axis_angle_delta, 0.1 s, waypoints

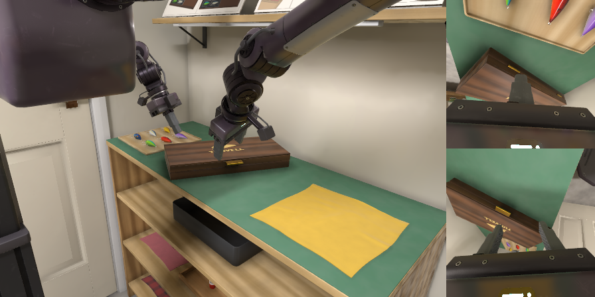R 388 -66 936, 32 46 -83, -94 5 -34, 64. L 480 263 882, 16 -47 -87, 98 20 7, 0. Base. Camera -128 -548 1202, 67 65 -36, 70 -71 1

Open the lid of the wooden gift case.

right position: -0.2 2.3 -0.9; rotation: 0.01 -0.60 0.80 12.5
left position: 0.2 0.5 -0.9; rotation: -0.20 -0.57 -0.80 8.1
base: 0.0 0.0 0.0
